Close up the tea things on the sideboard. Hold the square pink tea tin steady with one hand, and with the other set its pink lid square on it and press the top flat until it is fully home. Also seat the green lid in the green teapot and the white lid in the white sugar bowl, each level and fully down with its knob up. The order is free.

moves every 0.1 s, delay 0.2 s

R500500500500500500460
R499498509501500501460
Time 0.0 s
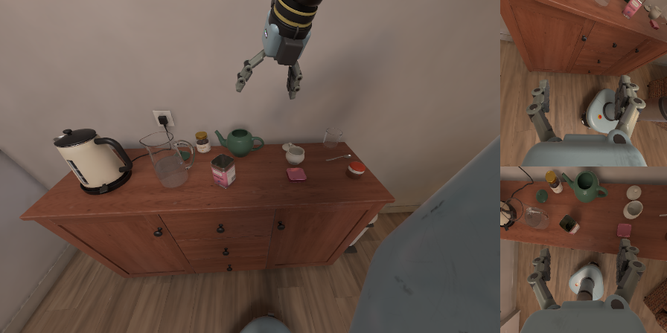C541 R510531353480587544597512521104e593447336 L372600230526556579594468492104e427542155

R496495522503501503460
R495491539506502506460
R495489551508503507465
R497489558508503508500
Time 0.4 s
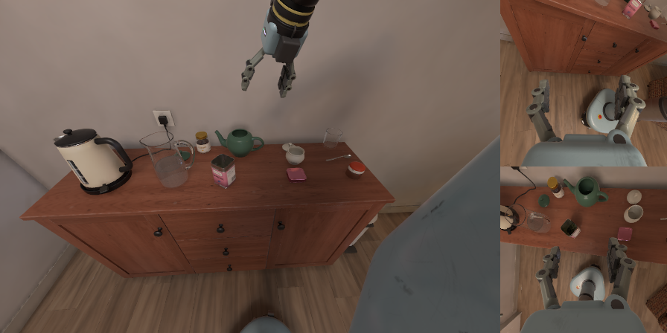C541 R509529361477585548597514521064e596452336 L372600230526556579594468492104e427542155

R501488561509503507500
R505490560509504506500
R511491560510505505500e508538496
R516495559509505504500e507537496
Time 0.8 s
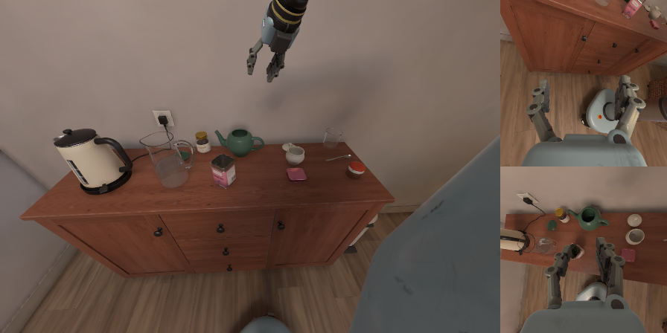C541 R509525388472576559596522518044e601464335 L372600230526556579594468492104e427542155

R520499557508506504500e506533496
R526502556508506502500e503521497
R529507553507507502500e501535496
R533513550507507500500
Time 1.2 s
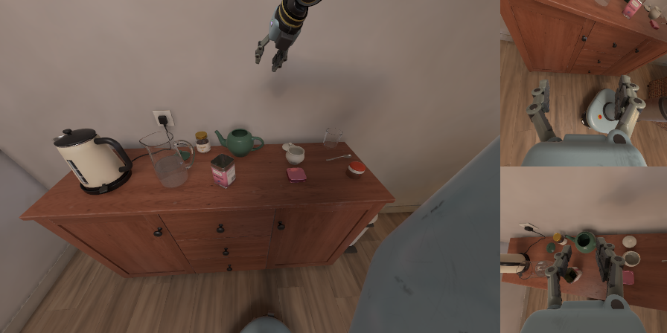C541 R516524408473569567596524514044e602475334 L372600230526556579594468492104e427542155

R535520546506507499500
R537526541504506498500
R537531536503506497500
R536537530502506496500
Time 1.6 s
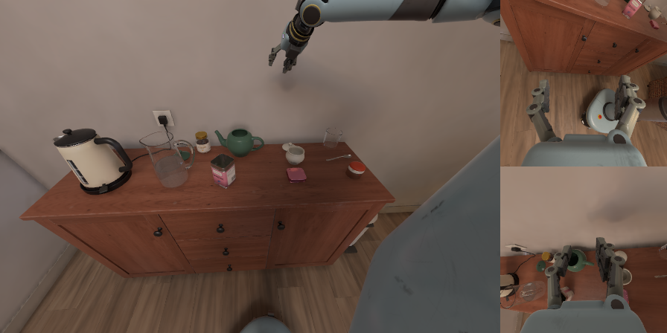C541 R529532427479564574597523507044e601492332 L372600230526556579594468492104e427542155

R535543525501506495500
R533548519499505494500
R529552513498504494500
R525555506496503493500
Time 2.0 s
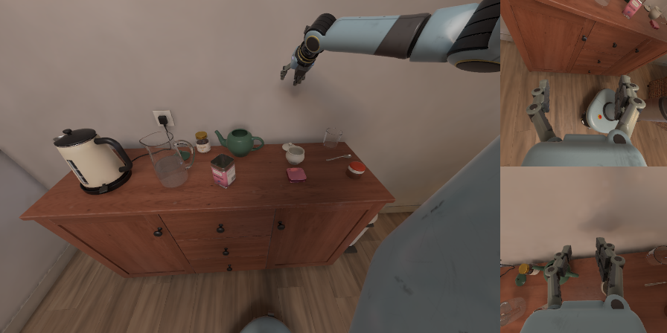C541 R545551438489566575599516500044e596506330 L372600230526556579594468492104e427542155

R521557501495502493500
R516557496495501493500
R512558492494501493500
R509552490495500493500
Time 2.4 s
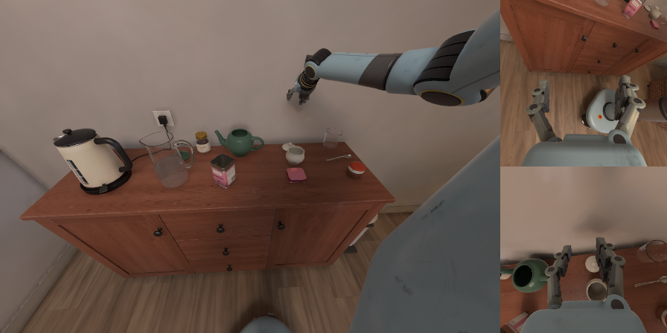C541 R552571439496571571600508497044e587518327 L372600230526556579594468492104e427542155

R505542490495499495500
R503526492497499497500
R501511496
R501502499500501499500
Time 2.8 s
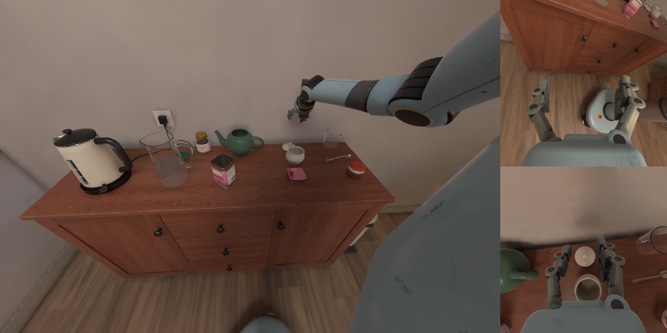C541 R554588436501575566600501498044e580525326 L372600230526556579594468492104e427542155

hold
hold
R500500500
R500505500e500505500 L500505500e500505500
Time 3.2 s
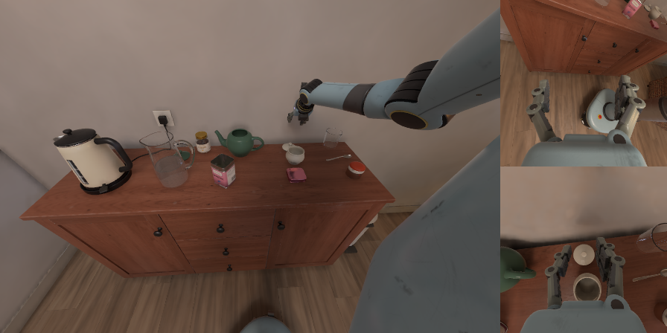C541 R554589436502575566600500497044e580525326 L372600230526556579594468492104e427542155

R500513499e500513500 L500513499e500513500
R500522499e499521500 L501522500e500520501
R500527500e497524500 L500527500e500523503
R500527500e497524500 L500527500e500523503
R500523500e499522500 L500524500e500522501
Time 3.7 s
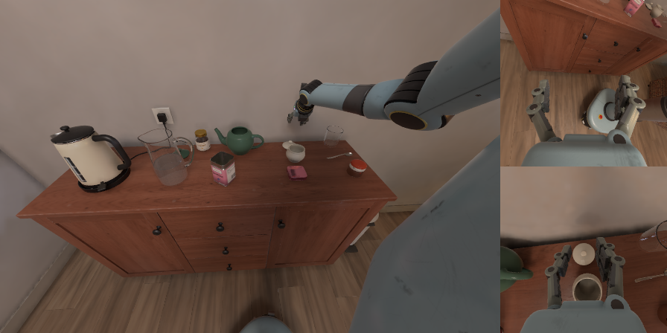C541 R554590435502575566600500497044e579526325 L372602230526556579594468492104e427542156

R501519500e501520500 L500520499e500521499
R501517500e502520501 L500518499e500521498
R500513500e505518501 L500512499e501520495
hold
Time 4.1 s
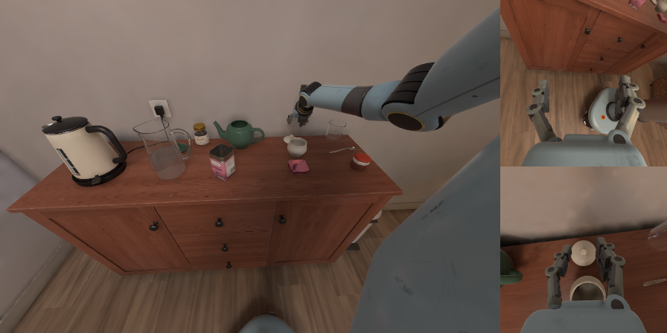C541 R554590435502575566600500497044e579526325 L372602230526556579594468492104e427542156

L500500500
hold
hold
hold
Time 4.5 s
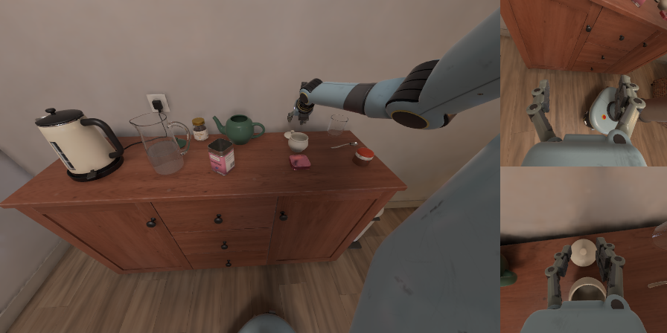C541 R554588436502575566600500497044e580525326 L372600230526556579594468492104e427542155

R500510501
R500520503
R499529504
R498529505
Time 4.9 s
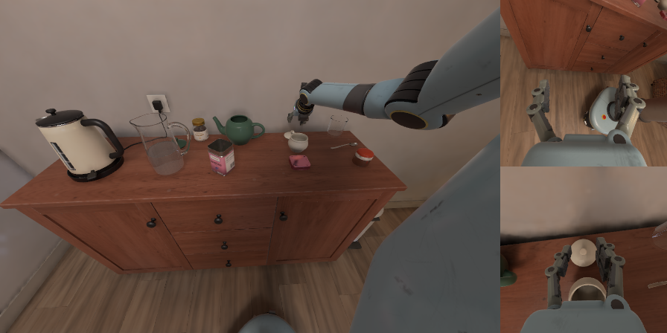C541 R554591436502575566600500497044e576526326 L372600230526556579594468492104e427542155

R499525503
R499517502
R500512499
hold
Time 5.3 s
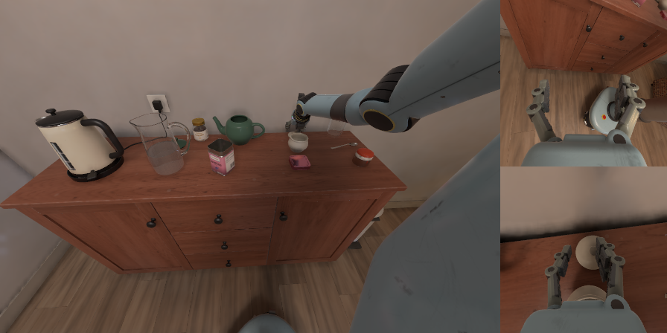C541 R554600438502575566600500497043e567527329 L372600230526556579594468492104e427542155

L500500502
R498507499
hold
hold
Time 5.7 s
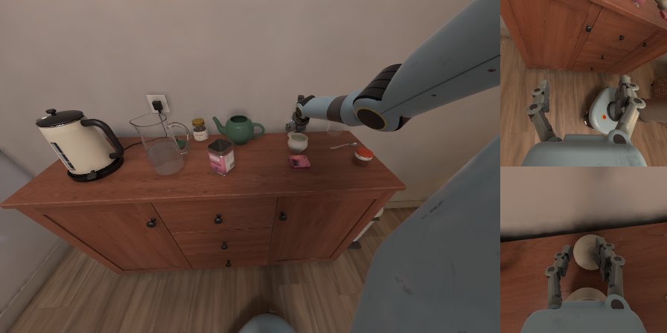C541 R554603438502575566600499497041e566527329 L372600230525556579594468492104e427542155

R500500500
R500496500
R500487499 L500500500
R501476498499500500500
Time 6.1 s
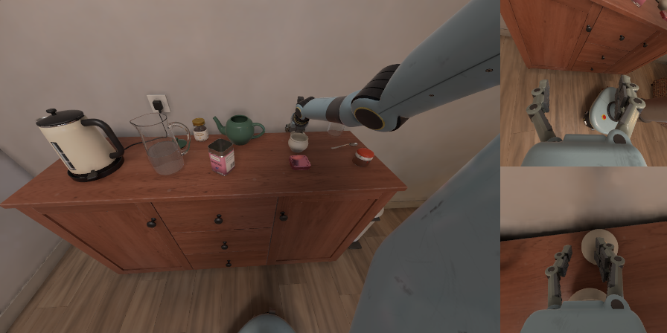C541 R554603438502575566600500497043e566527328 L372600230526556579594468492104e427542155

R504467498498502500500
R508465500497505501500
R514465504495509501500
R519471506494511501500
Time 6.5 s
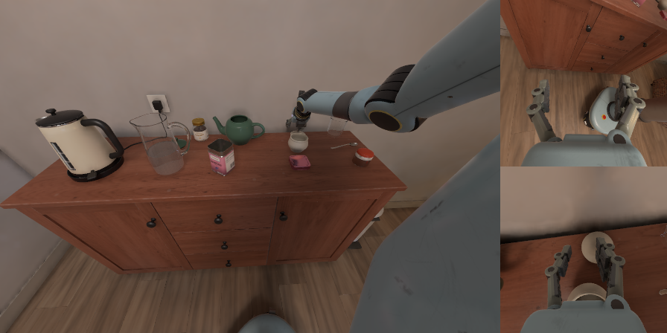C541 R555593437503576565600500495044e575526327 L372600230526556579594468492104e427542155

R520477507495510500500
R516487505497507500500
hold
hold
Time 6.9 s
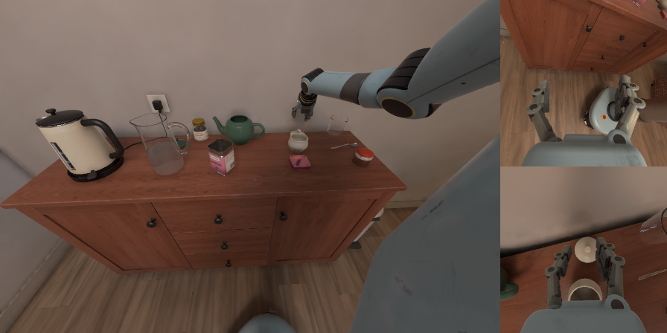C541 R562583439511581558598500482044e576520331 L372600230526556579594468492104e427542155

hold
R500502500 L501502500
R500508500e499508501 L501508500e500509499
R500516500e500516501 L500516500e500517499
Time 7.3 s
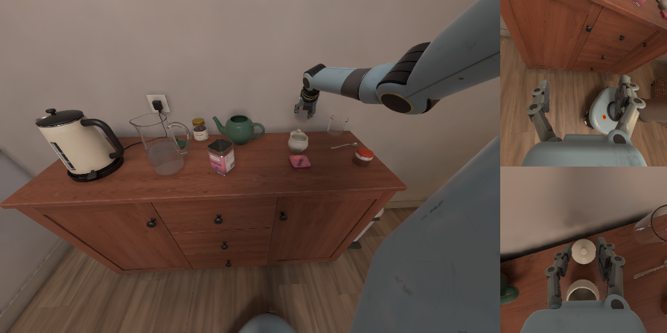C541 R563583440512581558598500480044e576520331 L372601230526556579594468492104e427542155

R500520499499500500500e501521500 L500520500e500522498
R501516500e501517500 L500515500e500518499
R501508500e501509500 L500508500e500510499
hold
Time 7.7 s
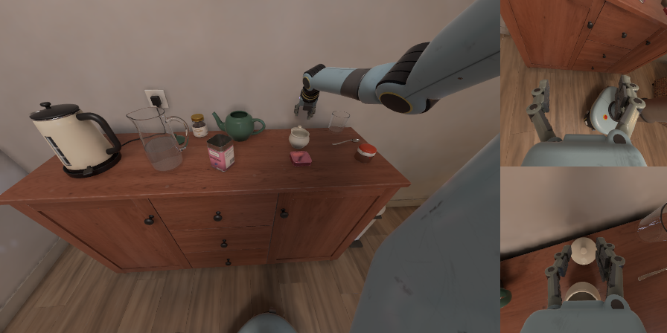C541 R563582440512581557598500480044e576520331 L373600230526556579594468492104e427542154

hold
L500500499
hold
hold
R499509500
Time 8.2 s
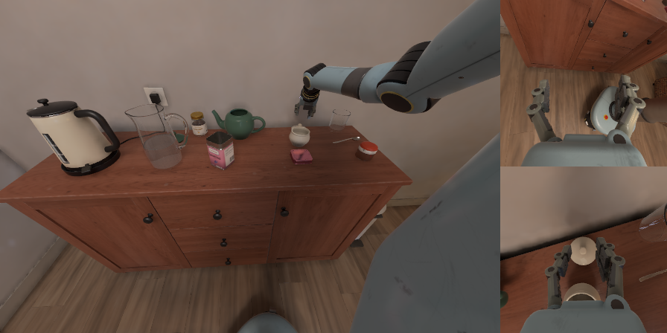C541 R563582440512581557598500480044e576520331 L372600230526556579594468492104e427542154

R499519501501500500500
R499527502
R500526503501501500500
R500522502
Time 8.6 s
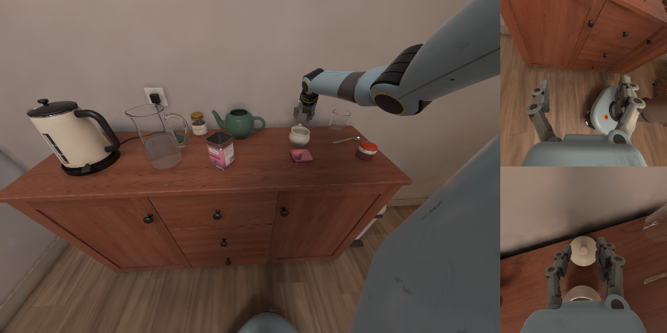C541 R563588440512581558598500481044e572521332 L372600230526556579594468492104e427542154

R500516501
R500509500
hold
hold
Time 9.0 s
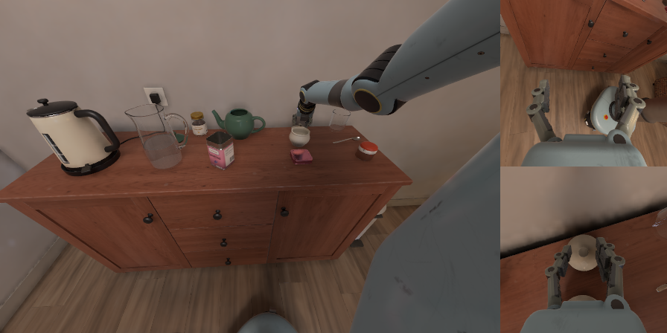C541 R563595441512581558598500480044e565521334 L372600230526556579594468492104e427542154

hold
R500499500500500500460
R500499500500500500460
R500499500500500500460
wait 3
R500500500500500500462
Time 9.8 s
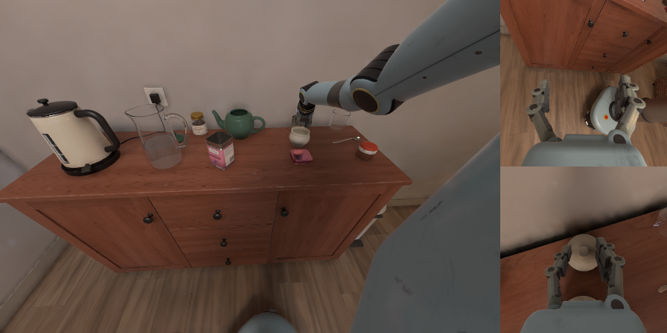C541 R563595441512581558598500480042e564521334 L372600230526556579594468492104e427542154

hold
hold
hold
hold
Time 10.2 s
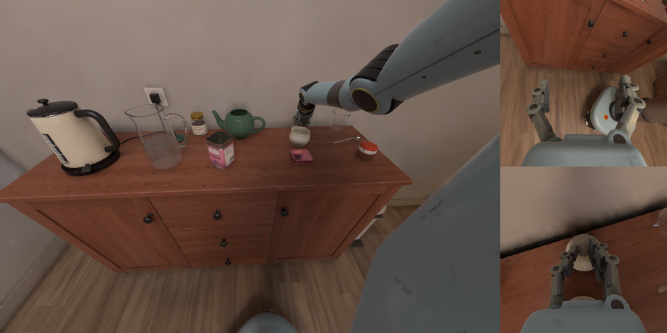C541 R563595441512581558598500480019e564521334 L372600230526556579594468492104e427542154

hold
R500488499
R500474497
R499459493
R497453486
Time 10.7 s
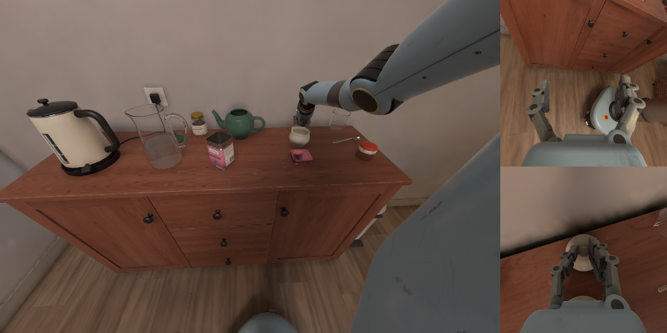C541 R563593441512581558598500480019e569522332 L372600230526556579594468492104e427542154

R495451478
R493453472
R492458465
R490465460
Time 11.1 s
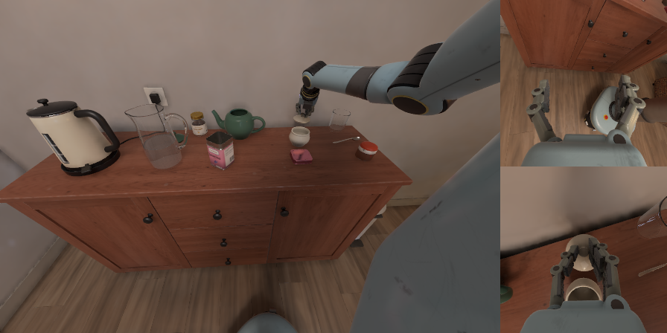C541 R561575434513580559598500479019e589516328 L372600230526556579594468492104e427542154

R489477454
R488490450
R487509450
R488523454
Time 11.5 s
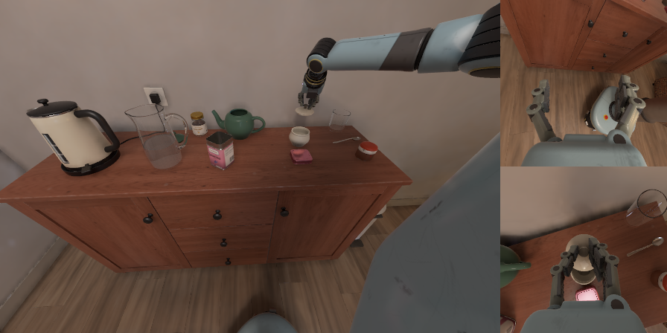C541 R557563415512579559598500480019e605494328 L372600230526556579594468492104e427542154

R492528465498500501500
R495523477
R497513488
R498504495
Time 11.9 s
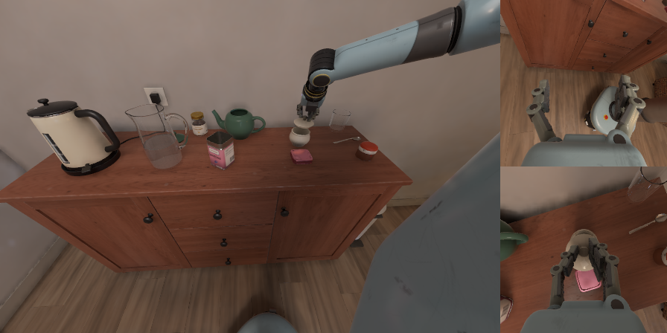C541 R554571401512581558598500480019e607495325 L372600230526556579594468492104e427542154

hold
hold
hold
R503500509
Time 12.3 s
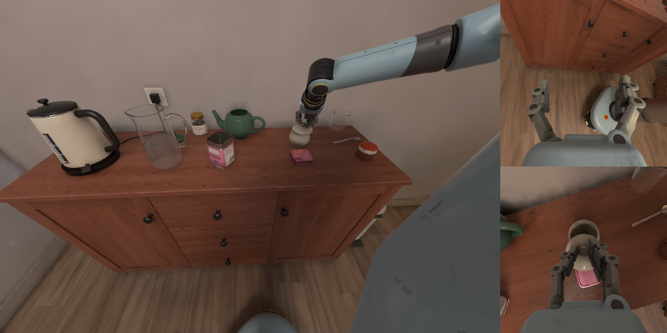C541 R553573399512581558598500480019e607497324 L372600230526556579594468492104e427542154

R505500519500499499500
R506504528501499499500
R505509528501499499500
R503514518
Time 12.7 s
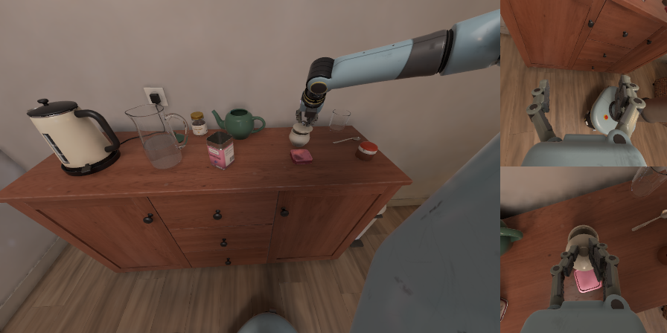C541 R555574406512581558598499481019e605503324 L372600230526556579594468492104e427542154

R501515506
R500513500
R500510499
R500506499
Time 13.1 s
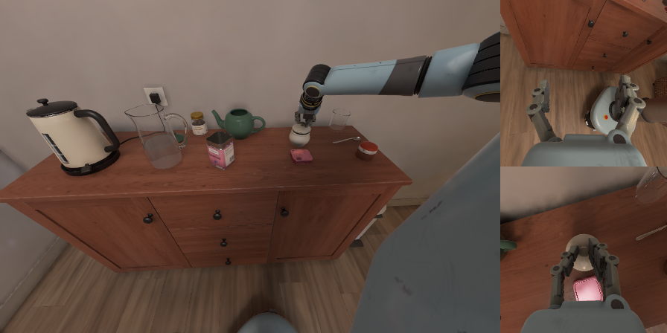C541 R555579411512580558598499481019e601513321 L372600230526556579594468492104e427542154

hold
hold
hold
R500501500500500500521
hold
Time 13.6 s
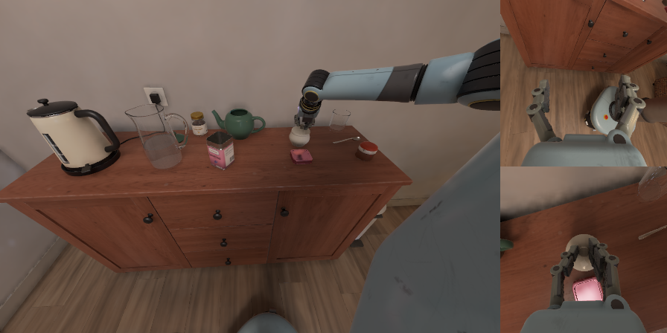C541 R555581411512580558598499481019e601514320 L372600230526556579594468492104e427542154

hold
hold
hold
hold
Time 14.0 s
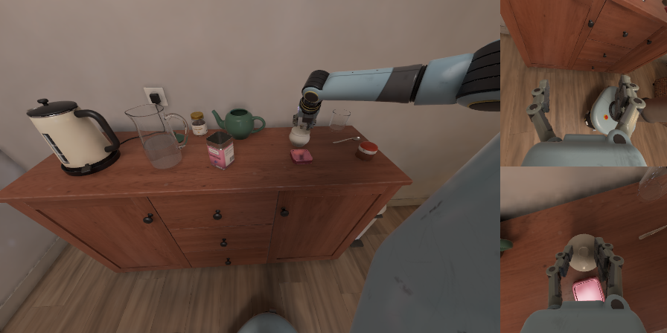C541 R555581411512580558598499481041e600515320 L372600230526556579594468492104e427542154

R500488499
R500479497500499500540
R499478490497497500540
R498488480494495500540
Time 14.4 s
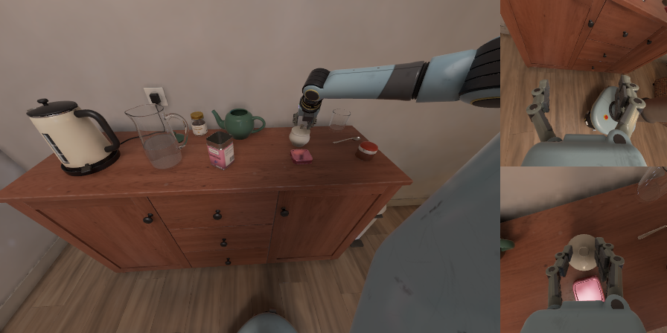C541 R555576410511580559598499482044e602510322 L372600230526556579594468492104e427542154

R496503470491491501540
R495517462488489501540
R496524457487489501530
R497524457488489502500
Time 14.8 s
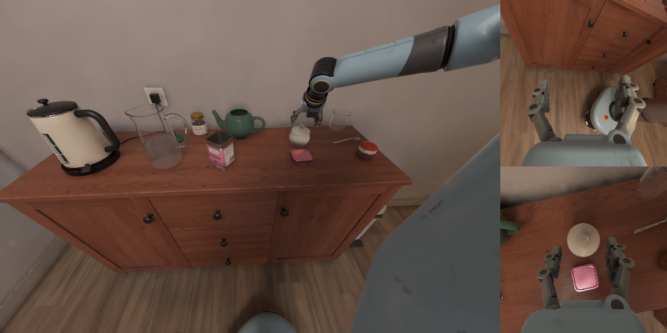C541 R554579397504587549600498494096e608495325 L372600230526556579594468492104e427542154

R498519464490491501500
R498514473492494501500
R498507485495497501500
hold
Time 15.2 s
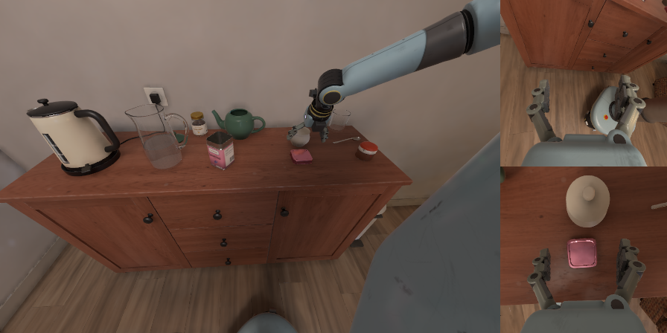C541 R553586384498592538600500505104e609488327 L372600230526556579594468492104e427542154

R501500499
hold
hold
R500510500
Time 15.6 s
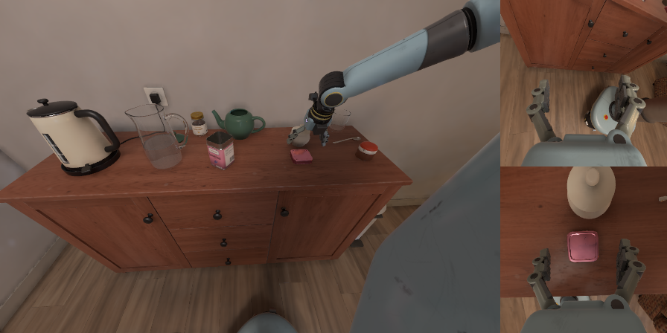C541 R553586384498593537600500505104e608486328 L372600230526556579594468492104e427542154

R499521499
R499530498500500500500
R499529499
R499526499
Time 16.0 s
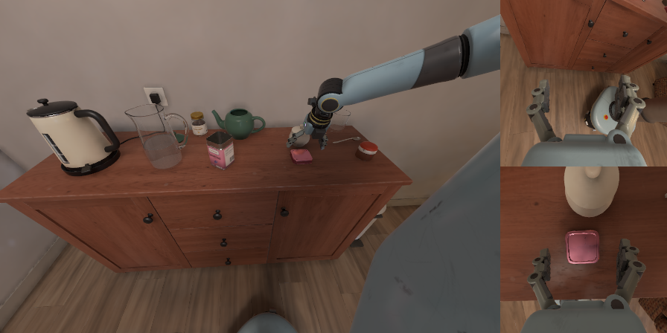C541 R553593384498593537600500506104e610503319 L372600230526556579594468492104e427542154

R499519499
R500510499
R500504500
hold
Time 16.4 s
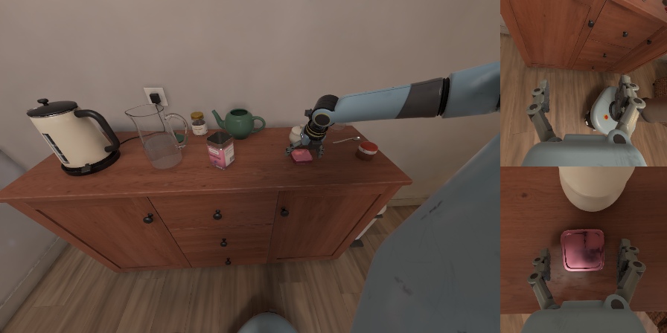C541 R553601383498593537600500506104e607515313 L372600230526556579594468492104e427542154

hold
hold
R500499499500499500460
R500499499500499500460
R500500500500500500460
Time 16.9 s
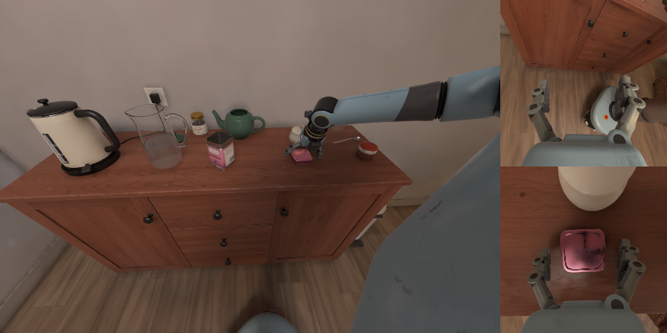C541 R552601383498593538600500506104e607515313 L372600230526556579594468492104e427542154

R500500500500500500460
R500500500500500500460
R500500500500500500490
R500500500500500500490
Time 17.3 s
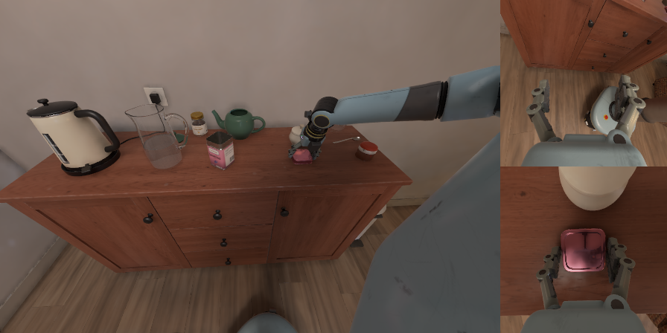C541 R552601383498593538600500506077e607515313 L372600230526556579594468492104e427542154

R500500500500500500490
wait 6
R499486500500501500500
R496471499500503501500
R486457497500507504500
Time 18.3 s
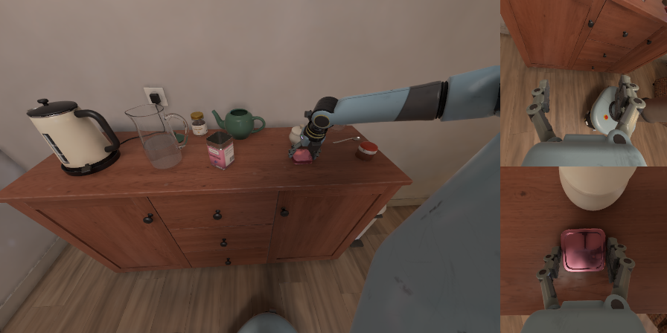C541 R552601383498593537600500506076e608514314 L372600230526556579594468492104e427542154

R476453493499512507500
R469453490499516509500
R466457489499518510500 L500500500
R464459489499518510500
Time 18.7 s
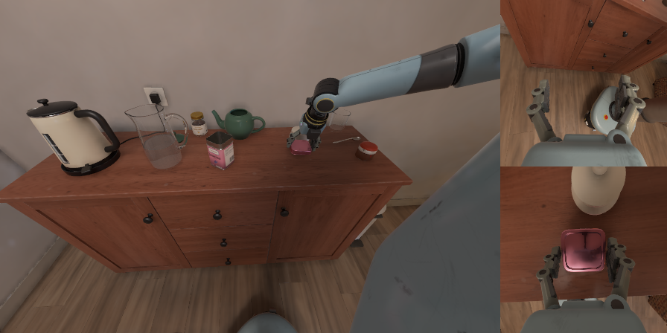C541 R544582381496592538599508491076e609493325 L372600230526556579594468492104e427542154

R463460489499517510500
R468465490499514508500
R475474492500513507500
R485485496499519509500
